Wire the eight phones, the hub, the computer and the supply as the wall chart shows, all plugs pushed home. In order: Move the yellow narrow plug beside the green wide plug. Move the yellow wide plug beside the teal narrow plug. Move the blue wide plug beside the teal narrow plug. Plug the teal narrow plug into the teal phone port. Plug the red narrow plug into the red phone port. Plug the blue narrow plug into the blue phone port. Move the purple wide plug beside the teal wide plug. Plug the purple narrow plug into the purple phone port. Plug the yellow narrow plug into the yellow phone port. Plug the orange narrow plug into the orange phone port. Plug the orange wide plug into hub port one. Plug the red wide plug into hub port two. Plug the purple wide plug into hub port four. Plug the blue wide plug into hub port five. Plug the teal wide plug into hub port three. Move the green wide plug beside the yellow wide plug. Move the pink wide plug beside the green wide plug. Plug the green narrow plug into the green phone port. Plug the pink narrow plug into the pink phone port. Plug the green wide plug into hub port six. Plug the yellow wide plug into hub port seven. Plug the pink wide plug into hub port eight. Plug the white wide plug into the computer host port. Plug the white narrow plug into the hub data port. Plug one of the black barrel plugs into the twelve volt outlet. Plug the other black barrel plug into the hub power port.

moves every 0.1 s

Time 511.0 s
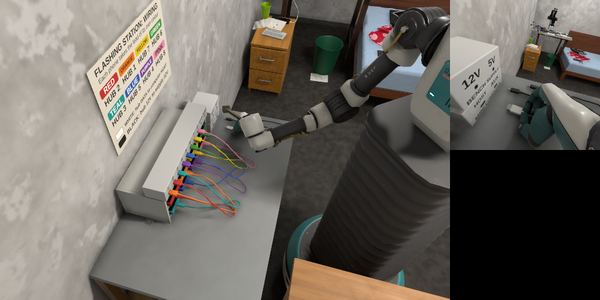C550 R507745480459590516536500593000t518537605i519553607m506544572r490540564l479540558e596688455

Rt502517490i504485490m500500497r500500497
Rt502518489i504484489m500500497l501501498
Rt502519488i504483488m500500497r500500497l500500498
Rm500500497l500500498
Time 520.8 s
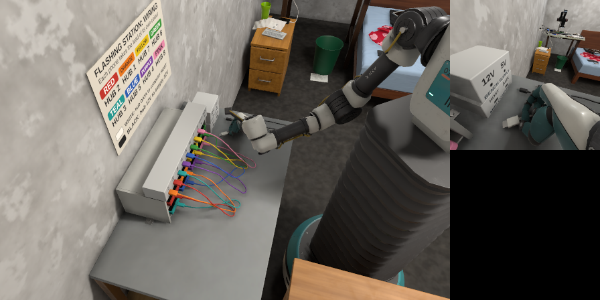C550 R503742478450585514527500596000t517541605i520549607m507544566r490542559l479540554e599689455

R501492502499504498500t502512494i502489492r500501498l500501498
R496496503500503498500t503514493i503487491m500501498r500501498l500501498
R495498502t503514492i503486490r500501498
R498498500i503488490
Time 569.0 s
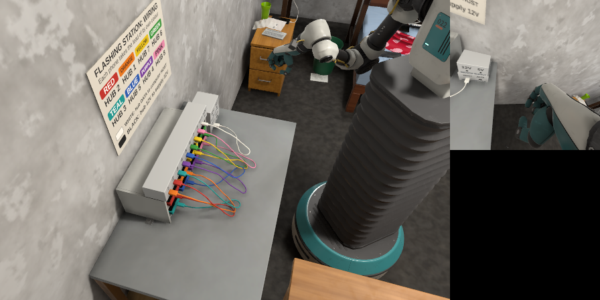C550 R549694511488599488431500572011t518529606i518565608m507544574r490540566l479539559e634689528

B472469499
B473470499
B474471500
B475473500
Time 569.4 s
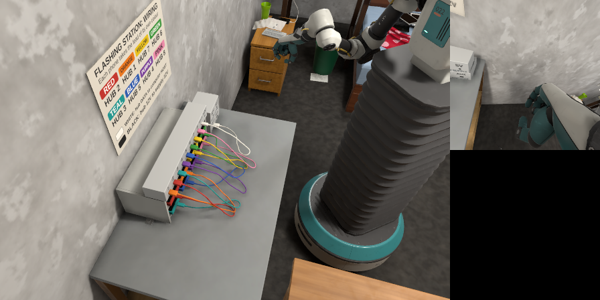C550 R555694528488599488431500572011t518529606i518565608m507544574r490540566l479539559e640689544

B478475499
B480477499
B483480500
B485484500
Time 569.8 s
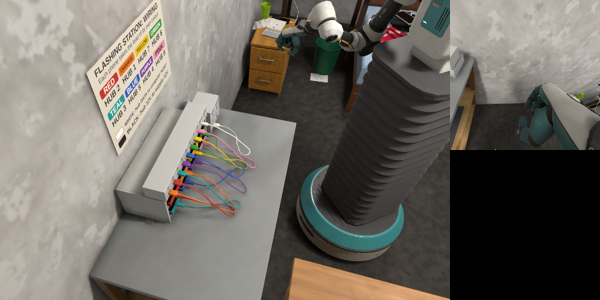C550 R560694542488598488431500572011t518529606i518565608m507544574r490540566l479539559e645689557

B488487500
B491490500
B494493500
B497497500
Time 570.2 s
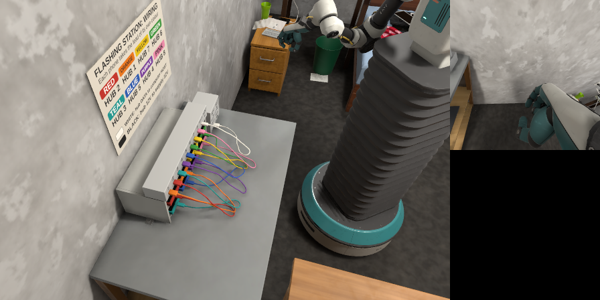C550 R562694547488598488431500572011t518529606i518565608m507544574r490540566l479539559e647689563

hold
hold
hold
R500501499
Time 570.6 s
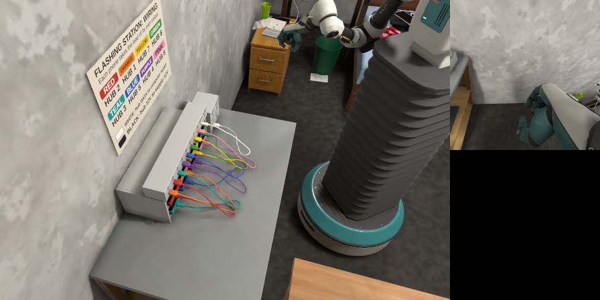C550 R562694547488599488431500572011t518529606i518565608m507544574r490540566l479539559e647689563

R500504500e500503505
R500508499e499508505
R501511499e498513504
R500513498e498515504
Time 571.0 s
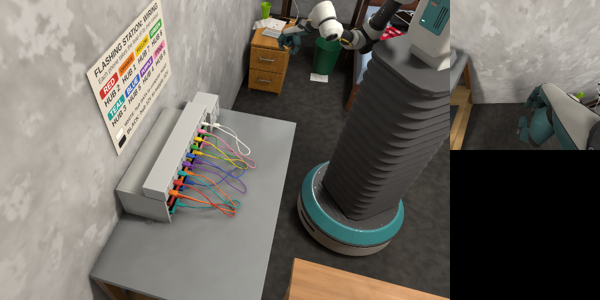C550 R562698548488599488431501572011t518529606i518565608m507544574r490540566l479539559e647692564

R500516498e498517504
R500519498e499519504
R500523499e500521505
R500525499e501522505
